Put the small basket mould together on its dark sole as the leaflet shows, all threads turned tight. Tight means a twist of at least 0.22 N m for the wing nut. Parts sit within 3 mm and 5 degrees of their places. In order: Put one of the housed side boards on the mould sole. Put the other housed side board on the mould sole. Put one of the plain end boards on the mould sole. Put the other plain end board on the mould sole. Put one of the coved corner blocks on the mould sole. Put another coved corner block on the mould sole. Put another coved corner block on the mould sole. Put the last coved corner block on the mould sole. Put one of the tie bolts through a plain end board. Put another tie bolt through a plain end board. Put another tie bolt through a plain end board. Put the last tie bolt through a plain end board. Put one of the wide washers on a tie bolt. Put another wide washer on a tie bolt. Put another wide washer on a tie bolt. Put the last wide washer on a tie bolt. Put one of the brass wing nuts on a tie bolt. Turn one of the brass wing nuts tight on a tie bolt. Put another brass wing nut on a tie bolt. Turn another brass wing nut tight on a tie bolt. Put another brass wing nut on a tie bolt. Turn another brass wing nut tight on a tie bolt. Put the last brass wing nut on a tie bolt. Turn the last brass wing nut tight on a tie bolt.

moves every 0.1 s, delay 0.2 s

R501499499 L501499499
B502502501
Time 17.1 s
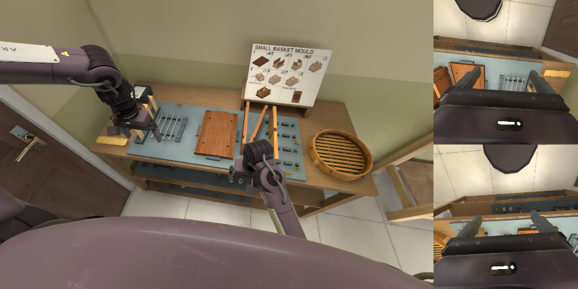C557 R530656308500600500401500513110e561626226 L433628338500600500401500513110e394521287 E508557

B509507505
B518513511
B526520516
B533526520
B539531523
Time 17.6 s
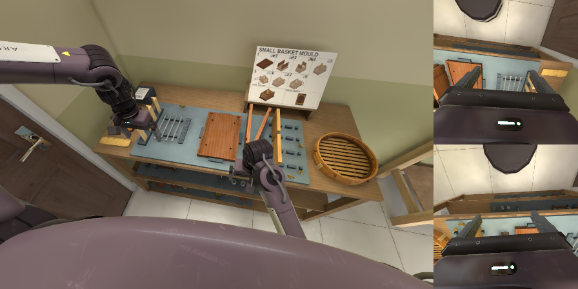C557 R530656309500600500401500513110e559626229 L432628340500600500401500513110e393521289 E508557

B543535526
B546538528
B547538529
B547538529
R501500498 B545537528
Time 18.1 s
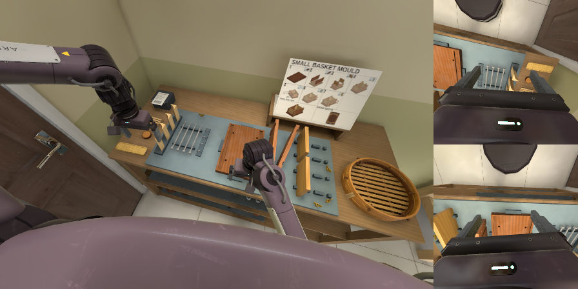C557 R530656308500600500401500513110e560626226 L433628339500600500401500513110e394521286 E508557

B542534526
B537530523
L502498496 B532525519
B525519515
B516512510
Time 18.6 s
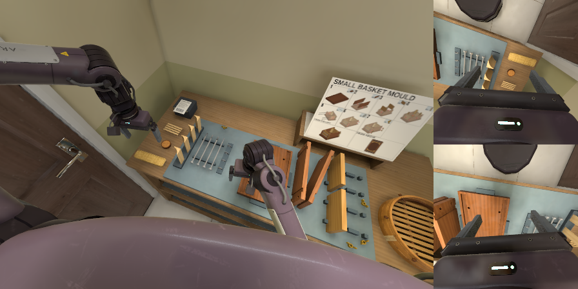C557 R531656307500600499401500513110e562626224 L433628338500600500401500513110e394521285 E508557

B507506505
hold
hold
hold
hold
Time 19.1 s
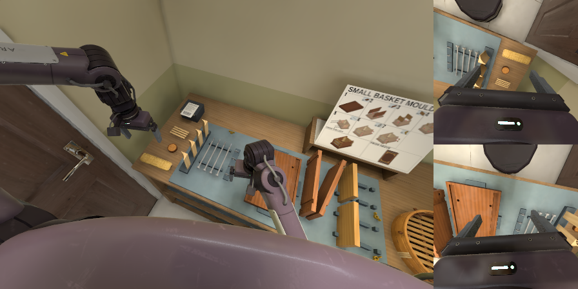C557 R531656307500600500401500513110e561626226 L433628338500600500401500513110e393521286 E508557

hold
hold
hold
hold
hold
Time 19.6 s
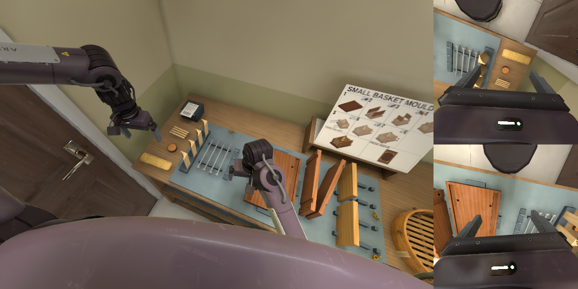C557 R530656308500600499401500513110e561626226 L433628338500600500401500513110e394521286 E508557

hold
E488501
E463504
E429507
E399510
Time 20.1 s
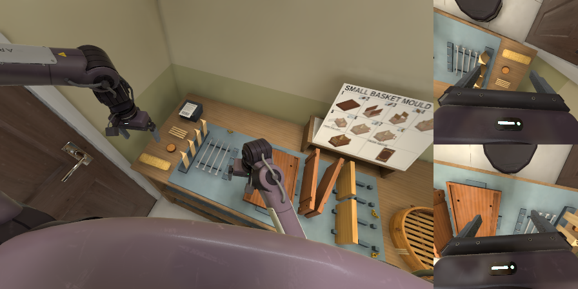C557 R527656309500600500400500508110e561626229 L428628335500600500400500508110e391521281 E505557

E380512
E379513
E395511
E426508
hold
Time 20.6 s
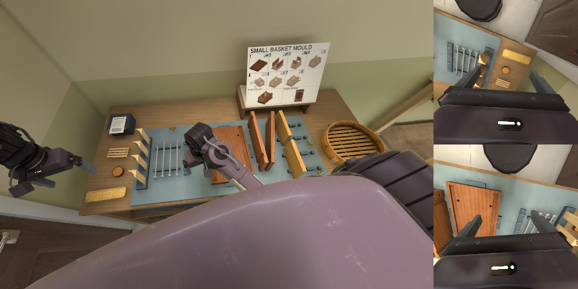C561 R480655311500600500412500452110e553625263 L383627277500600500412500452110e383520212 E472561

hold
hold
hold
hold
hold
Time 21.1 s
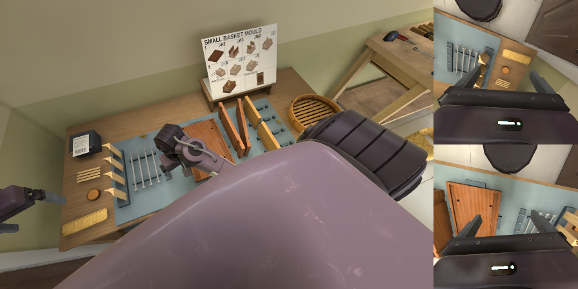C562 R469654307500600500420500440110e548625270 L378627260500600500420500440110e387520196 E464561

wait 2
Re495500495
Re492500491
R501496499
R501486500
R502480500
R502487500
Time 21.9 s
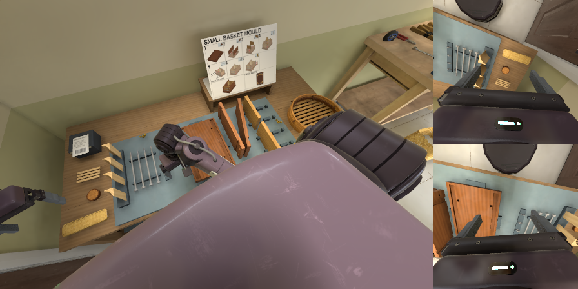C562 R469653307500600500420500440110e546625268 L378627260500600500420500440110e387520196 E464561

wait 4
R502499499
hold
hold
R502499500
R501499501
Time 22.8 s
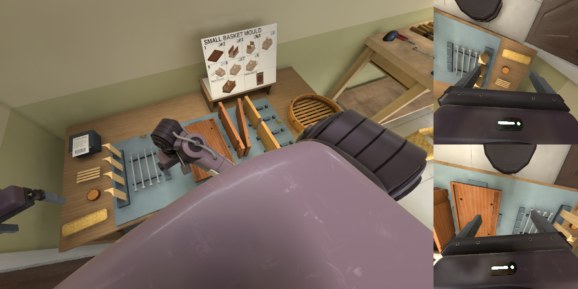C562 R469648307500600500420500440110e545625268 L378627260500600500420500440110e387520196 E464561

R498498503503499501500
R492495507506499503500
R487492512509498505500
R482490517512497506500
R476487519515495508500
R471484519516494510500e499496531
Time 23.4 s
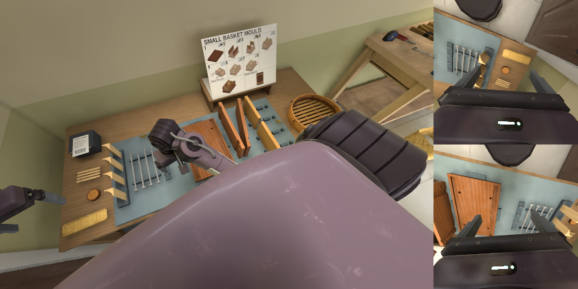C562 R465646311495599510422503438110e546625276 L378627260500600500420500440110e387520196 E464561

R469481519517493511500e499494535
R467480517518492513500e501491540
R467481514518490514500e503487545
R469483511516488513500
R473487508514486512500
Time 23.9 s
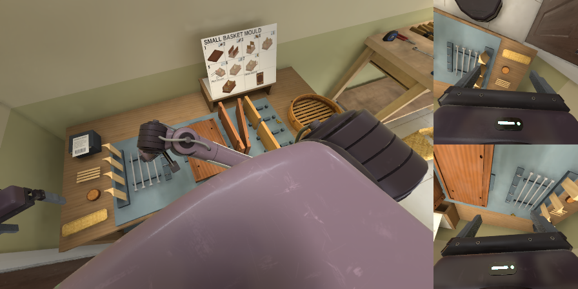C562 R447637321473588539429509430110e546620297 L378627260500600500420500440110e387520196 E464561

R479493506511485510500e508472548
R488501507508485508500e509467546
R500509509504486504500e512463543
R512516513500488500500e515460539
R525521519497492496500e518456534
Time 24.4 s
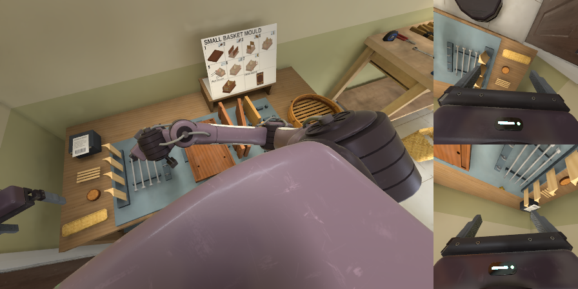C562 R435634326447571546447514416110e551603323 L379627260500600500420500440110e387520195 E464561

R538525525494496493500e521454529
R550525530491500490500e523453524
R561523534489505488500e524455517
R569518535488510487500e525457511
R574513533487514487500e526460506
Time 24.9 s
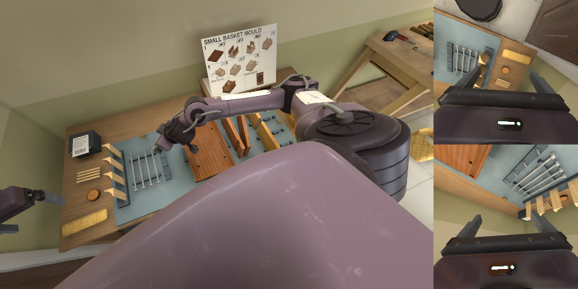C562 R454646339452581534455511411110e564579337 L378627260500600500420500440110e387520195 E464561

R576508528486517487500e525466501
R575504522486520488500e524471497
R571500515486521490500e524474494
R566497509487521491500e522476493
R559496503488521492500e519482492
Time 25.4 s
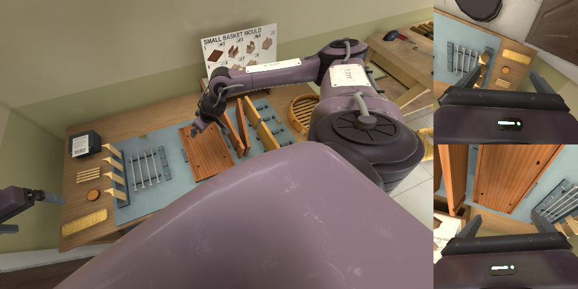C562 R493652354481596522432503427110e579560336 L378627260500600500420500440110e387520195 E464561

R549495499489520494500e515487492
R541495496491517495500e511490493
R532495495493514496500
R523496494494511497500
R516497495495507498500
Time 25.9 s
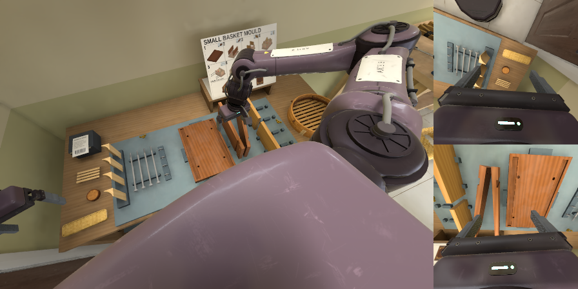C562 R521649356497600505410500456110e589553331 L378627260500600500420500440110e386520195 E464561

R508498497498504499500
R503499498
hold
hold
hold
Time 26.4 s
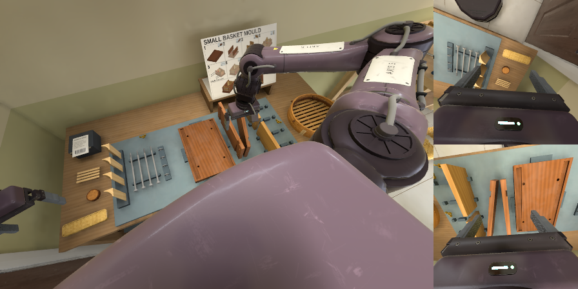C562 R526649354500600500406500465110e591553330 L378627260500600500420500440110e386520195 E464561

hold
hold
R499499499
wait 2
R500516498500500500460
R501530498499500499460
R501528499499500499460
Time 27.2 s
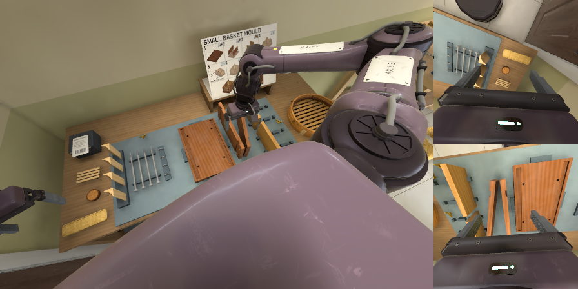C562 R526649354500600500406500465110e590553330 L378627260500600500420500440110e386520195 E464561

R500517500e492501506
R501508499501500500460
R501502498501500500461
hold
hold
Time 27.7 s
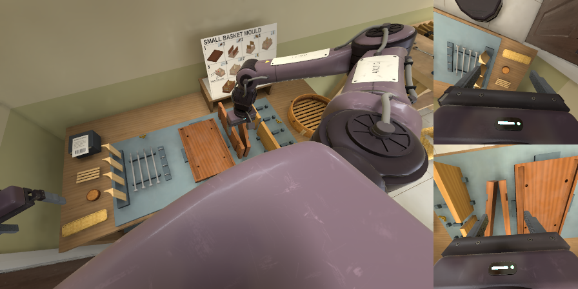C562 R526660354501600500406501465066e587555332 L378627260500600500420500440110e387520195 E464561

hold
R500499500
hold
hold
R495509513500499501500
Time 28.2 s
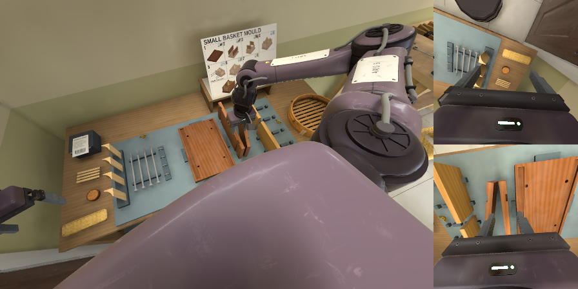C562 R526660354501600500406501465048e587555333 L378627260500600500420500440110e386520195 E464561

R490518528
R488524532
R489526530501499500500
R491528524
R494528516
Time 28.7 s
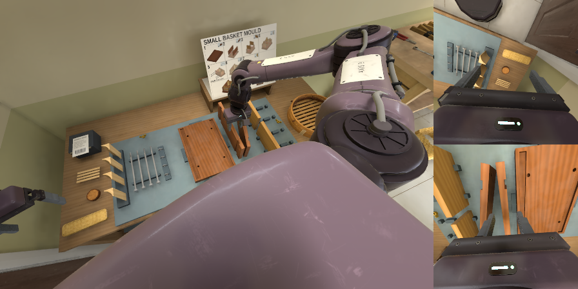C562 R522669365500600499407500464048e576559338 L378627260500600500420500440110e386520195 E464561

R497523509500500501500
R498518505
R499513504
R499510503501500500500
R500505501
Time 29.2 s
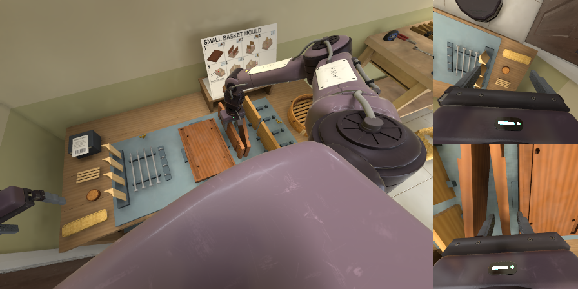C562 R519682373499600499407499463048e567566340 L378627260500600500420500440110e387520195 E464561

hold
hold
R501499499500500500460
R500499499500500500460
R500499499500500500460
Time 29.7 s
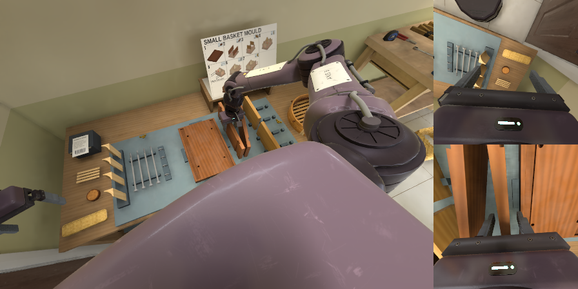C562 R519684374500600500407500463048e566566340 L378627260500600500420500440110e387520195 E464561

hold
R501499499500500500467
hold
hold
hold
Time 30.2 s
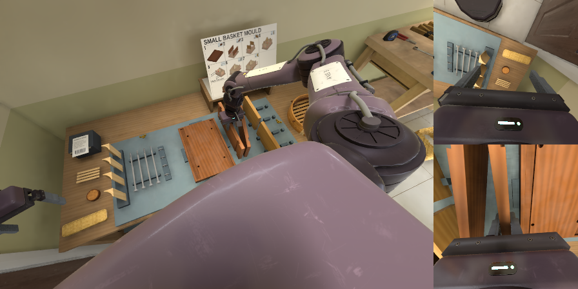C562 R519684374500600500407500463018e566566340 L378627260500600500420500440110e387520195 E464561

R500496499
R500491499e498494502
R499476498
R497462496
R490456487
R482462478
R478483474
